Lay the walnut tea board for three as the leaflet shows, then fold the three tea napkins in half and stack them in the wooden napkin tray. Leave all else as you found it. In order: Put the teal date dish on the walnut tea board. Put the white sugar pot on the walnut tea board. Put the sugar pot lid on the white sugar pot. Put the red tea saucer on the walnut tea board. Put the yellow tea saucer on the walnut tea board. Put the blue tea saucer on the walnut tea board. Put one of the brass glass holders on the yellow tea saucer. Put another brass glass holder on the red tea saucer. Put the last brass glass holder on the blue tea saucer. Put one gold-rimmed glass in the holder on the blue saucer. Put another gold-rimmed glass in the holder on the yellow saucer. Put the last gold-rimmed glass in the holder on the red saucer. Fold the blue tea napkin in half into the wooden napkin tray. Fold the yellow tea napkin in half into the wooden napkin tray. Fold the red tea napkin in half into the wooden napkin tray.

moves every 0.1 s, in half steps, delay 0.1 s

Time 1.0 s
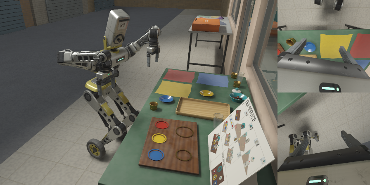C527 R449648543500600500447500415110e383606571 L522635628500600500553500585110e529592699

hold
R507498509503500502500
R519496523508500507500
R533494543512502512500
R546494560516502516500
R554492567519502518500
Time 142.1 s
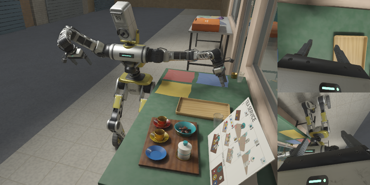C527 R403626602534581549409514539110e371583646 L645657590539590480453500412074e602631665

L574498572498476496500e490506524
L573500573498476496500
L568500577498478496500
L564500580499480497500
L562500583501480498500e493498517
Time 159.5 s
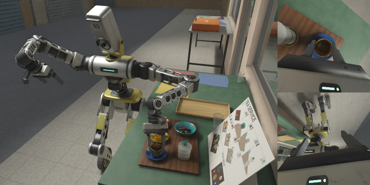C527 R380626525533581549409514539110e347583569 L517677447504587451400500491053e567626523

L500504500
L500504500
L500504500
L499504502
L499504502
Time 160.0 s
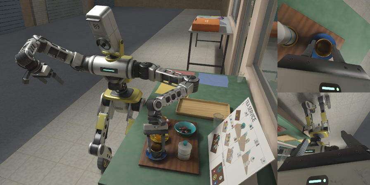C527 R380626525533581549409514539110e347583569 L517679446504587451400500491053e567626523

L500504500
L500506500
L500500500
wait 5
L500500500500500500522
hold
hold
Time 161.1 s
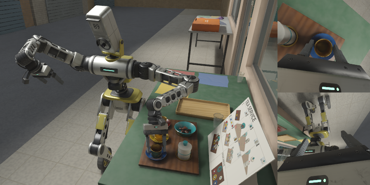C527 R380626525533581549409514539110e347583569 L517679447504587450400500491075e567626523

hold
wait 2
L500480507
L499458513
L502436520
L507422527
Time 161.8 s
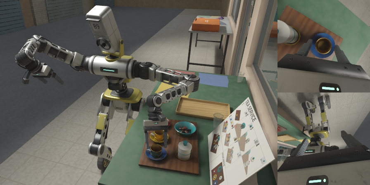C527 R380626525533581549409514539110e347583569 L517673449504587450400500491075e568625524

L528430542504494500500
L548450556506488501500
L561470562508484502500
L566484565508482502500
L571490565508482502500
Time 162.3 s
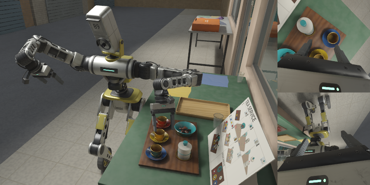C527 R380626525533581549409514539110e347583569 L528658462508589455402499482075e574623534

L572490566508484502500
L571490565508484502500
L571490565509484501500e516510575
L575492563509484501500e510512573
L577492559508482502500e504514572
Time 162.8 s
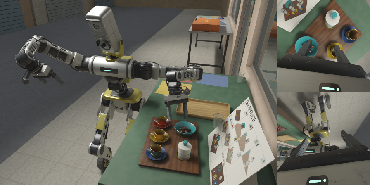C527 R380626525533581549409514539110e347583569 L548655481512592463406499467075e581624556

L578494557508482502500e501512566
L578496553508484502500
L583498549506484501500
L585500545506484501500
L587502542505484503500
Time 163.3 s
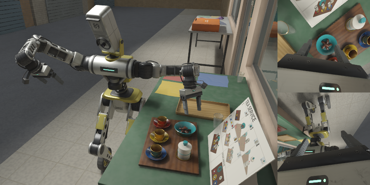C527 R380626525533581549409514539110e347583569 L570654495515594471412500452075e581627575

L587504538503486502500e493510540
L589504534503486502500
L590506532503484502500
L591506531504484500500
L587506530504486500500e498500508
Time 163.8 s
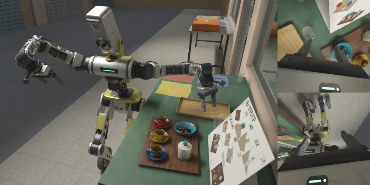C527 R380626525533581549409514539110e347583569 L595655505516596477420499440075e579628585

L569504525503490502500
L550504518502492501500
L525502508
L508500502501498498500
hold
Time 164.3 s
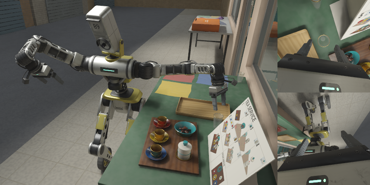C527 R380626525533581549409514539110e347583569 L609656510517597480425500434075e579628586

hold
hold
L499508497
L501518494
L504528493
L504536493
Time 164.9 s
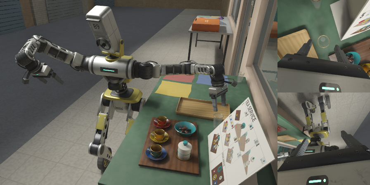C527 R380626525533581549409514539110e347583569 L609658510517597481425500434075e579628586

L504540493
L503540495e499510502
L502538497e498514503
L501538498e498512503
L500532500
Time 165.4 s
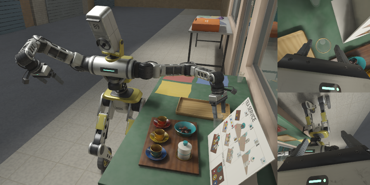C527 R380626525533581549409514539110e347583569 L610669508517597481425500434075e579630586

L500522500
L500510500
hold
hold
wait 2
L500500500499500502497
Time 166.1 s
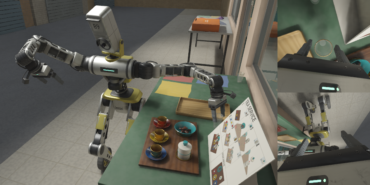C527 R380626525533581549409514539110e347583569 L610674508517597481425500434075e579631587

hold
L502500501500500500497
hold
L500500500500500500497
hold
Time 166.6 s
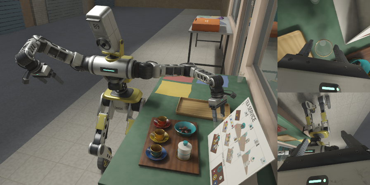C527 R380626525533581549409514539110e347583569 L610674508517597480425500434069e579631587

L500500500500500500497
hold
L500500500500500500497
hold
L500500500500500500497
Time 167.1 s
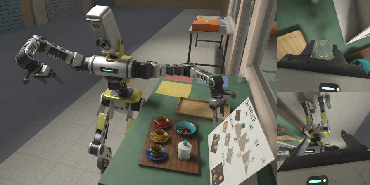C527 R380626525533581549409514539110e347583569 L610674508517597480425499434060e579631587

hold
L500500500500500500497
hold
L500500500500500500497
hold
L500500500500500500497
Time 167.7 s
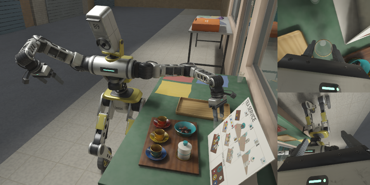C527 R380626525533581549409514539110e347583569 L610674508517597480425500434052e579631587

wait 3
L496486502
L492468505
L487450506
L483436506e501492498
L475434504e502496492
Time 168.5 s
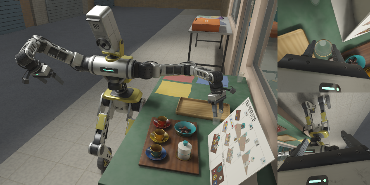C527 R380626525533581549409514539110e347583569 L608666509517597480425500434052e579629587

L465442500500502500500
L450458494500508500500
L439472489500514500500e502482497
L433484484500516500500e502474497
L430492482502514501500e502484492
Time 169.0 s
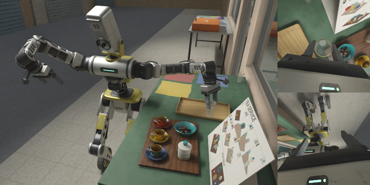C527 R380626525533581549409514539110e347583569 L595653508516597479420500439052e579627586

L430496482500514500500e504494486
L430496482500514500500e505500484
L431494480500514500500e506500478
L432494478499514502500e507498469
L432496478501514503500e507498465
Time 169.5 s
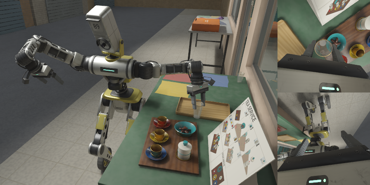C527 R380626525533581549409514539110e347583569 L576652502513596477413500451052e580624582

L434496475502514501500e507498457
L435496469500514500500
L436496467500514500500
L438496463500512500500
L440498460500512500500
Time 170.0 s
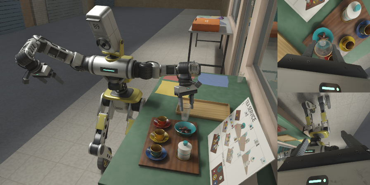C527 R380626525533581549409514539110e347583569 L557651495510597476407500462052e582623570

L445498456499512502500
L447498452499510502500
L449498449500510500500
L452498448500510500500
L455498446500510500500
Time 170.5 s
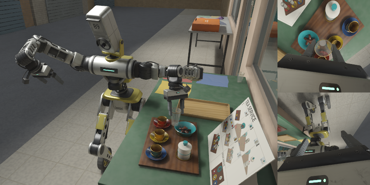C527 R380626525533581549409514539110e347583569 L542650481507597476404500472052e580622551

L456500444500510500500
L456500441500510500500
L456498441497510501500
L457498442497510501500e468496444
L459500443500508500500e465492445
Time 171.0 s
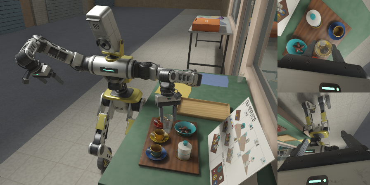C527 R380626525533581549409514539110e347583569 L530650466504597475402500482052e573623532

L457500442500508500500e463494445
L456500444500510500500e462500450
L458506445498510499500e462498454
L464514451498508499500
L478524471
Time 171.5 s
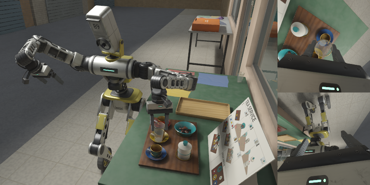C527 R380626525533581549409514539110e347583569 L519651450503597475400500490052e563621517

L493530491499502502500
L501520498
hold
hold
hold
hold
